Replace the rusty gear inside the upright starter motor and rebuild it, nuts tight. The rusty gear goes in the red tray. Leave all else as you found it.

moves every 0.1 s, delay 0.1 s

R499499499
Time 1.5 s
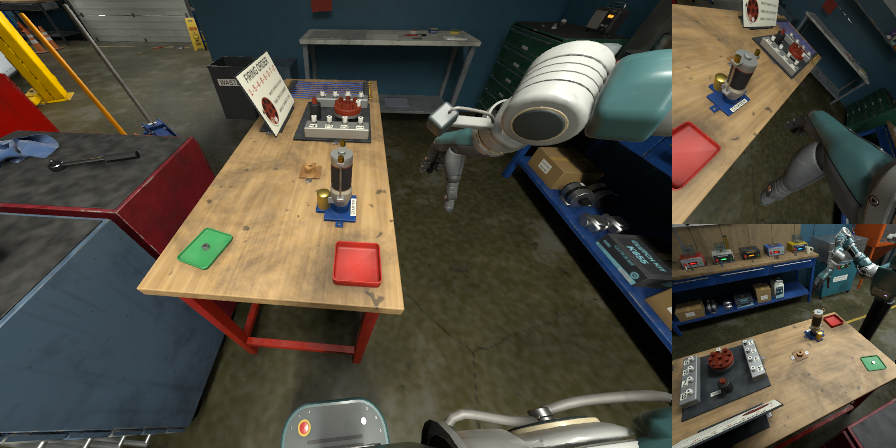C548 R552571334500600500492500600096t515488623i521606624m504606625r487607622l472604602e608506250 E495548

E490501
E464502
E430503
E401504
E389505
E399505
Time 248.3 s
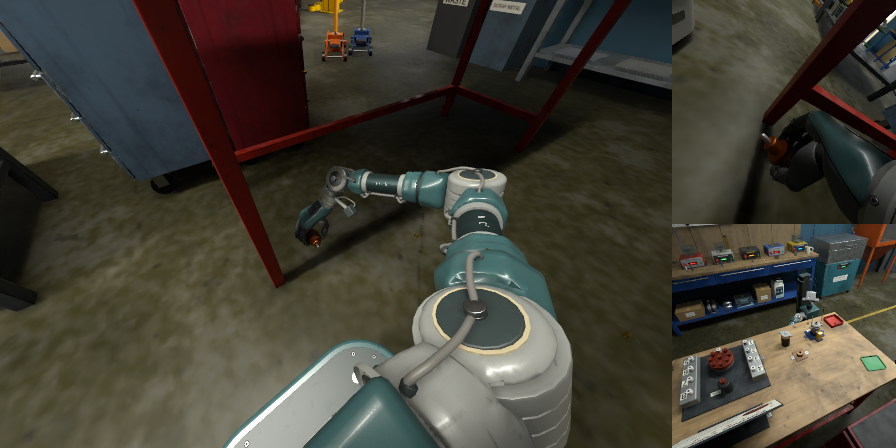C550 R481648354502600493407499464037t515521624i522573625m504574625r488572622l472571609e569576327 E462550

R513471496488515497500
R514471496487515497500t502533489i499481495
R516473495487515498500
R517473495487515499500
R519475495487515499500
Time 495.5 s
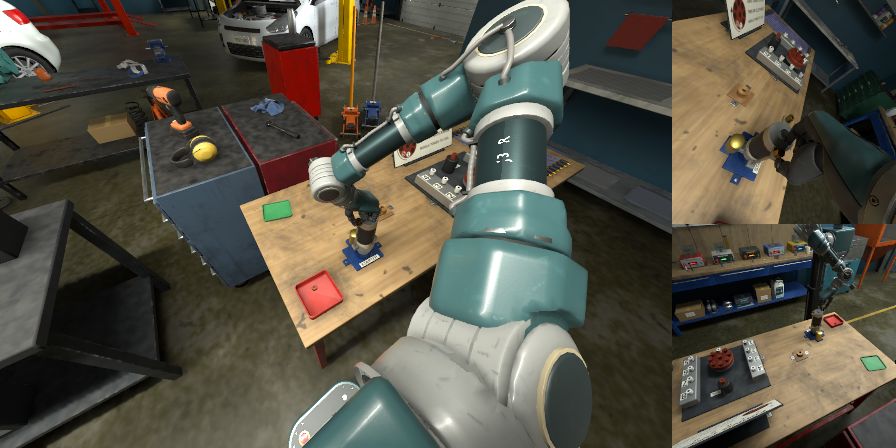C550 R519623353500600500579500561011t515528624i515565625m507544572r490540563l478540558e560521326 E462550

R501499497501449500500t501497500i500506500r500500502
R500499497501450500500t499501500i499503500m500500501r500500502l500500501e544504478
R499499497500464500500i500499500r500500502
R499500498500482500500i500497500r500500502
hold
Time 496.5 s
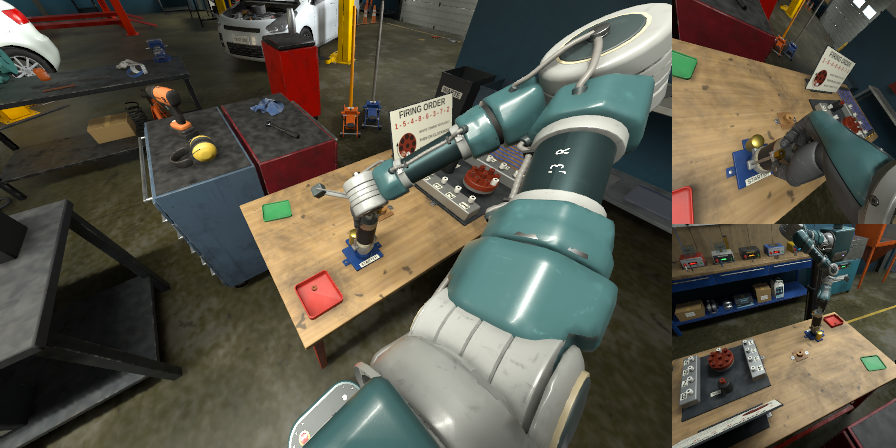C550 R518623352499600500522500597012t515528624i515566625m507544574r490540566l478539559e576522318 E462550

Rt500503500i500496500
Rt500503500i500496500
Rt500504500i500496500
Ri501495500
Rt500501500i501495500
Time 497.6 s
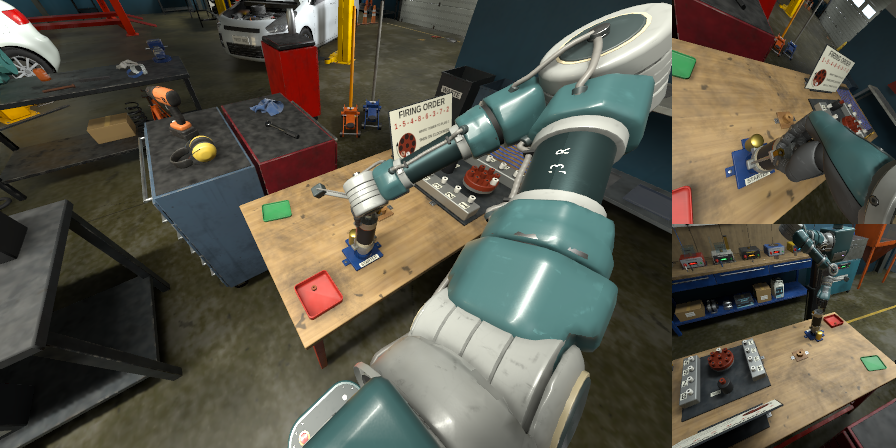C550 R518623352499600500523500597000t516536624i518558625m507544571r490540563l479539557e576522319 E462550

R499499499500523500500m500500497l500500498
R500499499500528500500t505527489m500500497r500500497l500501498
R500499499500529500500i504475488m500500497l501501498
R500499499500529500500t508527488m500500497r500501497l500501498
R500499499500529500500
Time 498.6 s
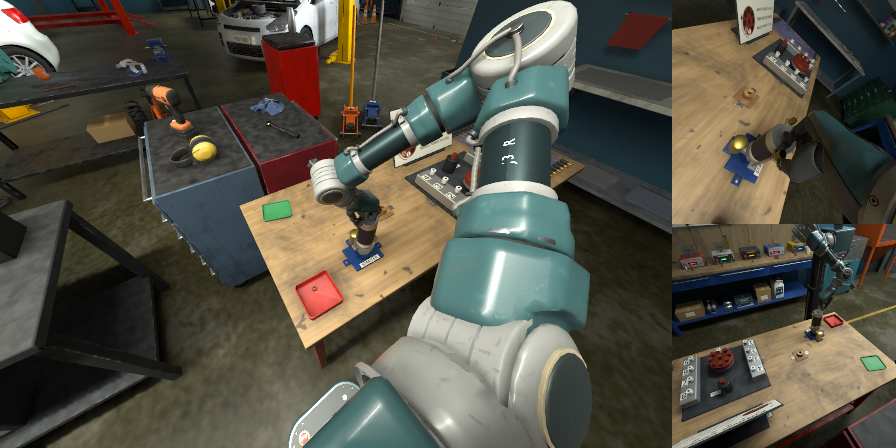C550 R519623353500600501585500552000t509536623i516557625m507544563r491541557l479541552e559523327 E462550

hold
Rt513525490i504479491r500501499
R500499498499499500500t506512497i501490497
R500499498500497500500t499500500i500501500r500499500
R501499498500482500500t500499500r500499501
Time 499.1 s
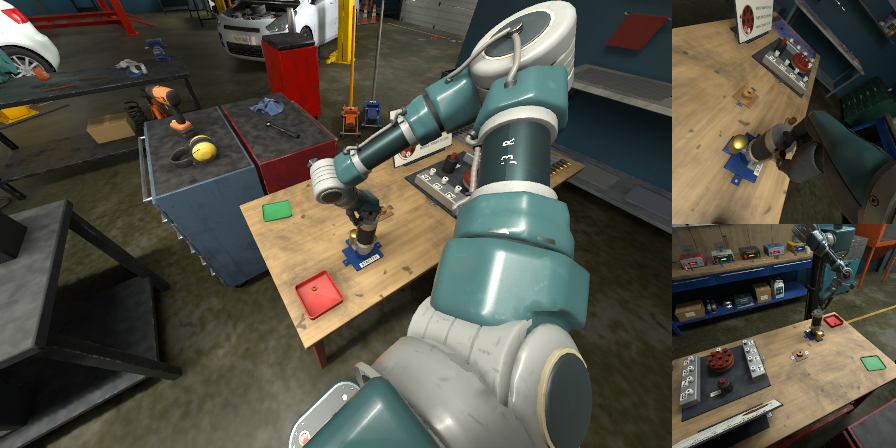C550 R519623353500600501585500553001t509535624i516557625m507545563r490542556l478542551e559523327 E462550

R501499498500463500500t500499500i500501500e526499488
R501499498500449500500t501498500i500502500
R500499498500445500500t500497499i499504499e548505476
R499500499501444500500t503493500i499508500m500499505r500498503l500498504e549504471
R498500499501445500500t504494500m500499504r500499506l500499503e537493470
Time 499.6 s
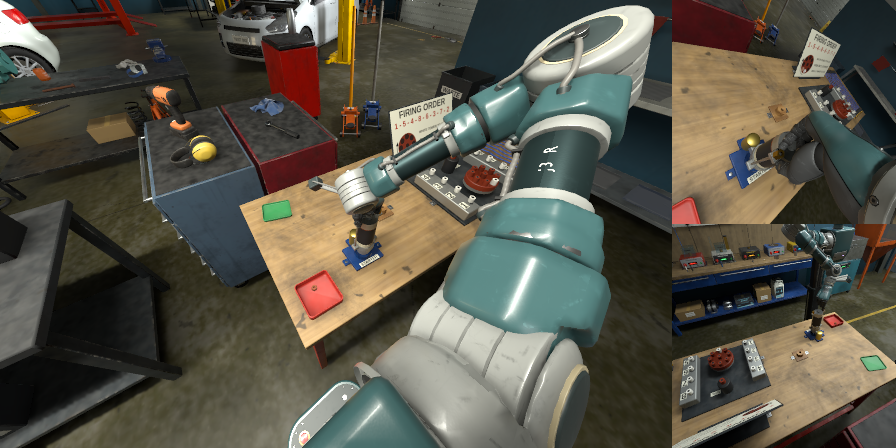C550 R518623353499600500531501595006t510532624i516561625m507545563r490541557l478541551e572523321 E462550

R498500498501445500500t504496501i500504501m500499508l501498506e523481471
R498499498501445500500t503499500m499500504r500500503l501499504
R500499498500460500500m499501504r500500502l501499504
R501499499500481500500m500500502r500500502l500500502
R500499499m500500502r500500502l500500502
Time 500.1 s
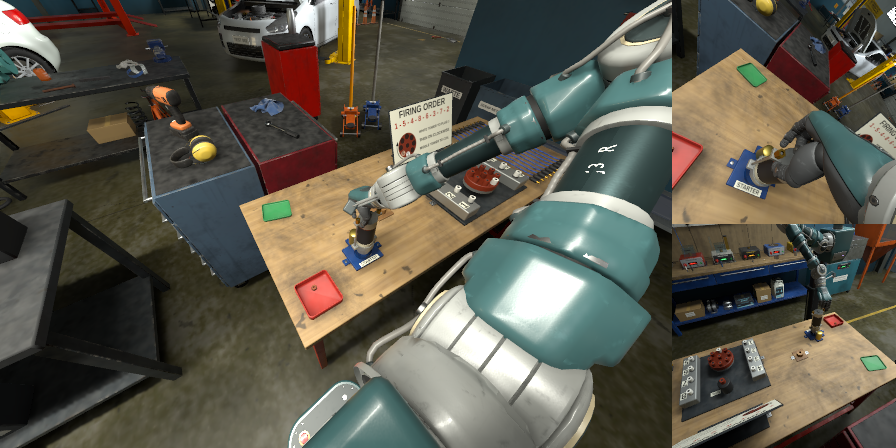C550 R517623352500600500450500587014t515527624i515567626m506544571r490540563l479539558e582515309 E462550

Rm500500502r500500502
Rm500500502
R500499498500500500500m500500502r500500501
Ri499498500
Rt500504500i500495500
Ri500494500
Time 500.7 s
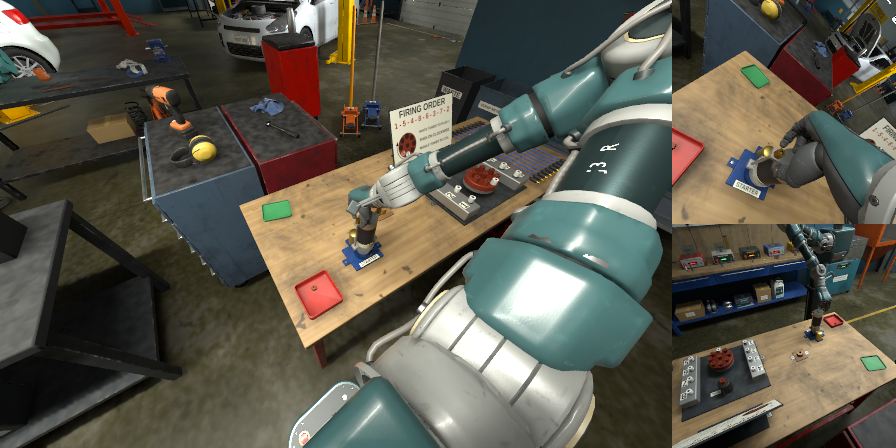C550 R517623352500600500449500586013t515527624i515566626m506544574r490540566l479539560e582514309 E462550

Ri500494500
Rt500503501i500494500
Rt500503501i501494500
Rt500504500i500498499
Rt500506499i500499499
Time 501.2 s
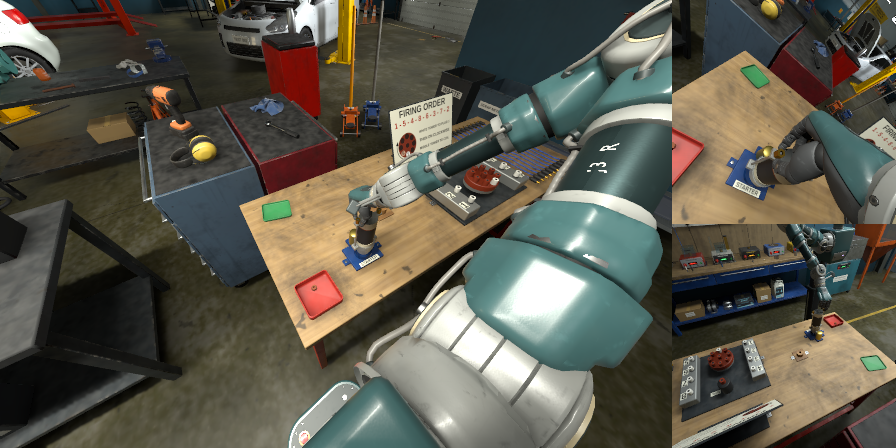C550 R517623352500600500449500586005t515531625i516559626m506544574r490540566l479539560e582514309 E462550

Rt500506499
Rt501508498i502489497
Rt502518493i504477491m500500497r500500497l500500498
Rt503528487i506467484l501500497
Rt503529487i506468484m500500497r500500497
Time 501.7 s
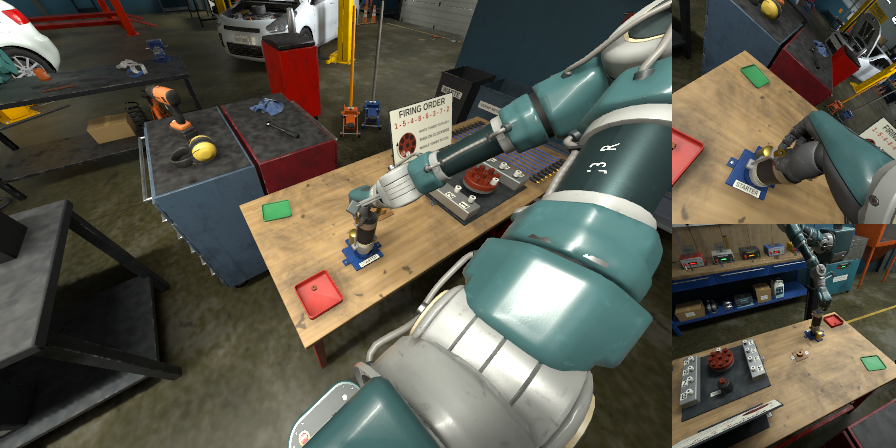C550 R517623352500600500450500586000t515535624i516558626m506544573r490540564l479539559e582514309 E462550

R499499498500508500500t503529487m500500497r500500497l501501497
R499499498500519500500m500500497r500500497e501510506
R498499498500528500500m500500497l500500498
R498499499500530500500t505529486m500500497r500500497l500500498e500518512
R499499499500530500500
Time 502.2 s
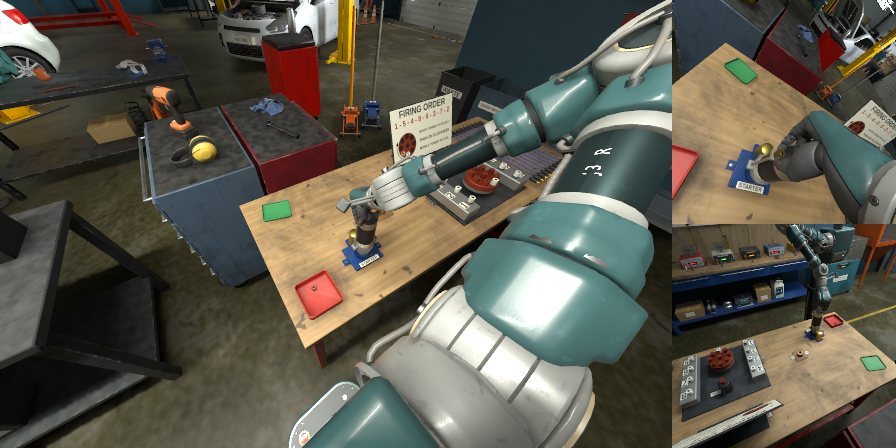C550 R517623352499600500470500595000t513535624i516556625m506544569r490540560l479540555e583518311 E462550

R499499499500530500500t509530487i505471485m500500497r500501497l500501498
R499499498500530500500e489515516
R499499498500529500500t513530486m500500497l500501498
R499499498500521499500
R499499497500510499500t516529487m500501498r499501499l500501499
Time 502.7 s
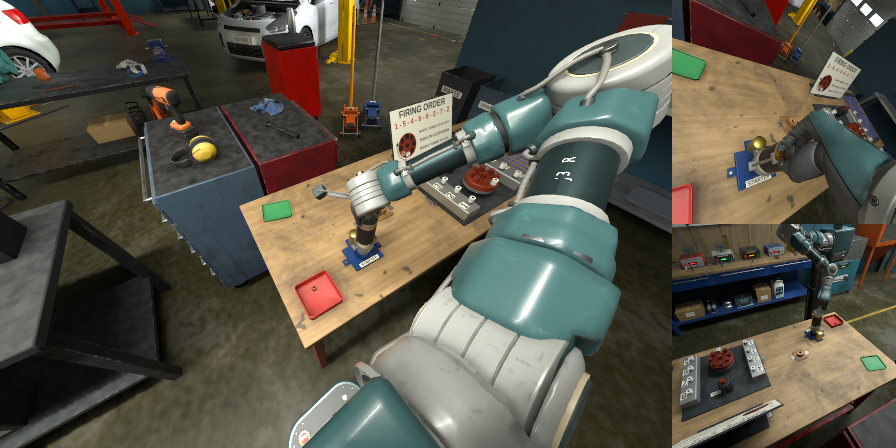C550 R517623353499600500521500598000t507536623i518555625m506544565r490541557l479541552e579526318 E462550

hold
Rt518529487r500502499
R500499498500500500500t519529486
Rt513520493i502482492r500501500
Rt503505499i500495498r500499500
Rt500499500i500501500
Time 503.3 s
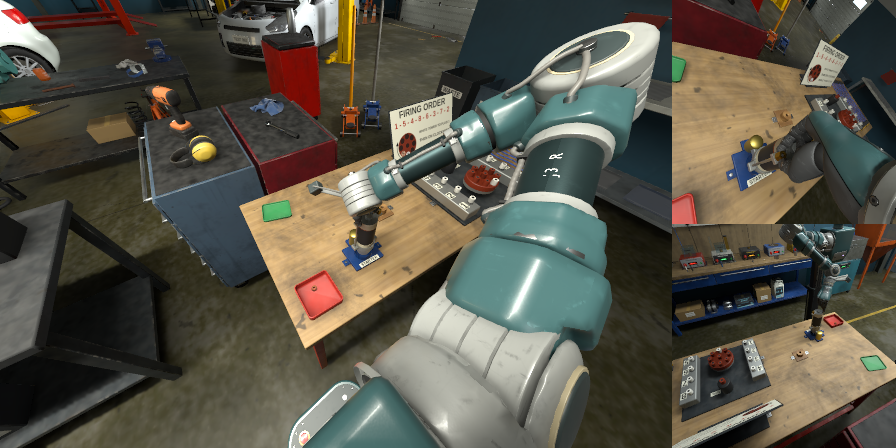C550 R517623353499600501530500595000t506536623i517555625m506545563r490543556l478542551e576526320 E462550

Rt500499500i500501500
R500499498t501498500i500501500
Rt501498500i500502500
Rt503493500i499506499m500500502r500499502l500499501
Rt506489501i498514499m500499507r500499504l500499503
Rt507485501i498519499m500498507l500499503
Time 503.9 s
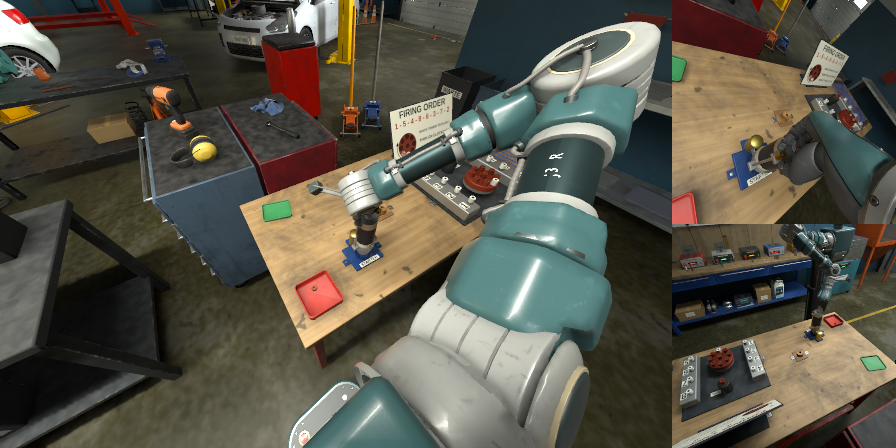C550 R517623353500600500530500595005t506532623i517560625m506545563r490541556l478541551e576526320 E462550

Rt506485501i499517500m500499508r500499506l501498506
Rl500500503
Rt502494500m500500504r500500504l500500503
Ri499501500r500500502l500500502
Rr500500502
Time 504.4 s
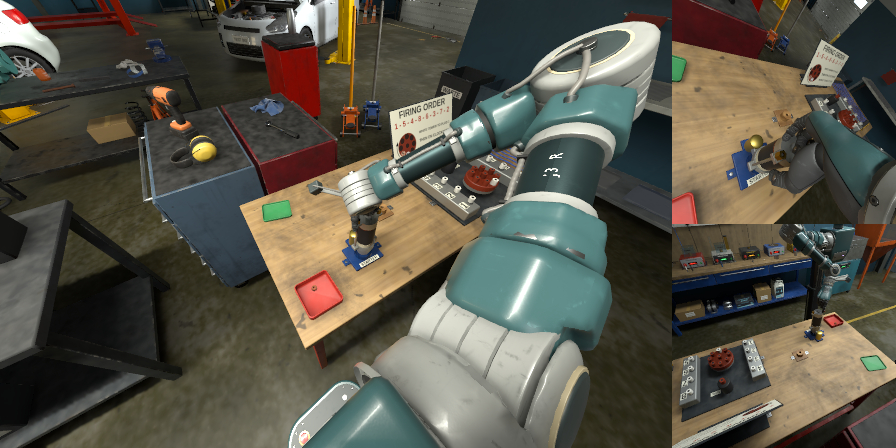C550 R517623353500600500530500595032t514514624i516580625m506543573r490540564l478540557e576526320 E462550

R500498498
R500494498l501500501
R500489498
R500485499500498500500
R503482497500496500500
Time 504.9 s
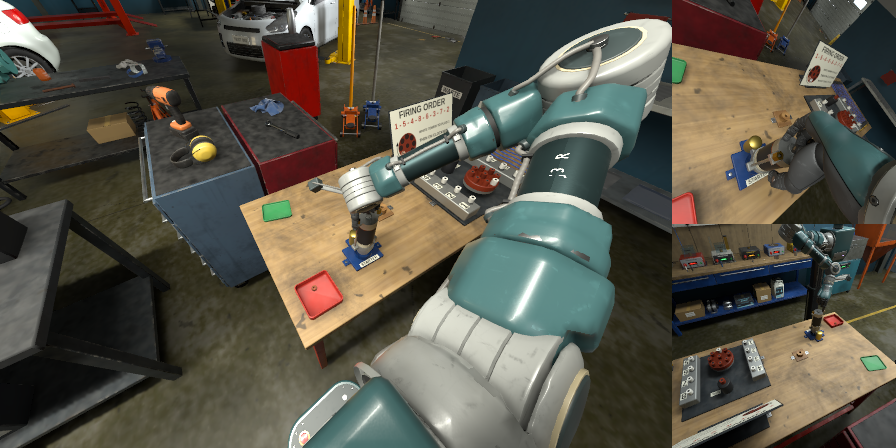C550 R517620353500600500530500595033t515513624i515580625m506543574r490540566l479539559e577525319 E462550

R508477494500491500500e520485477
R515472489500487500500e520470465
R523470484501484499500e517454452
R529473480501484500500e516454444
R528479480500486500500e516465446
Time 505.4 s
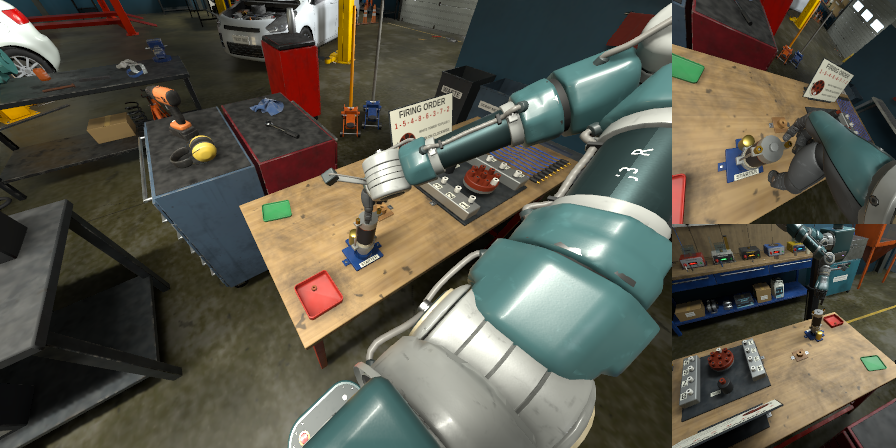C550 R524608348500600500510500600033t515513624i515580625m506543574r490540566l479539559e585514305 E462550

R522487484500490500500
R512495491
R504498497500498500500
hold
hold
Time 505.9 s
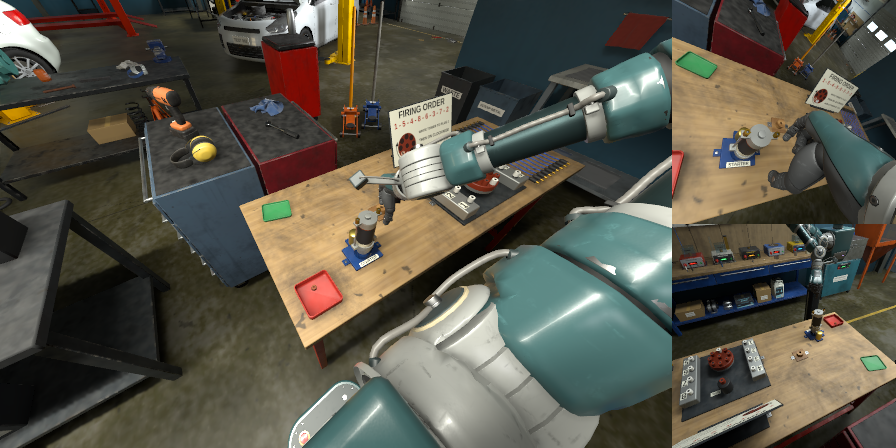C550 R531604343499600500497500600033t515513624i515580625m506543574r490540566l479539559e590503289 E462550

hold
hold
hold
hold
hold
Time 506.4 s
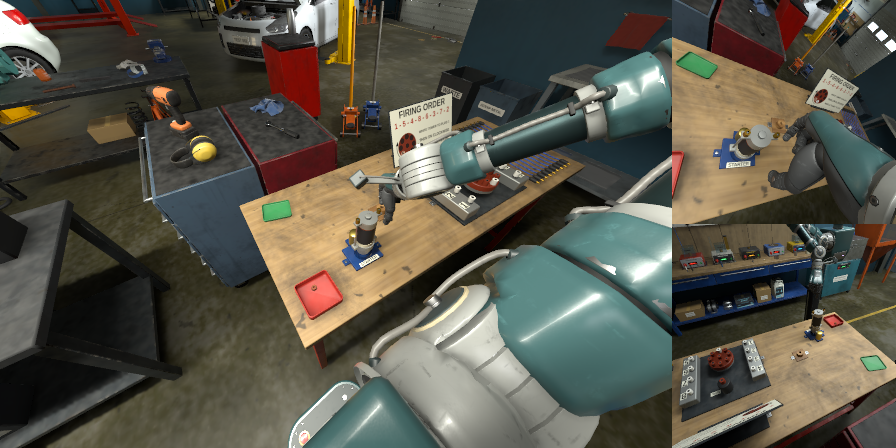C550 R531604344499600500497500600033t515513624i515580625m506543574r490540566l479539559e590503288 E462550

hold
hold
hold
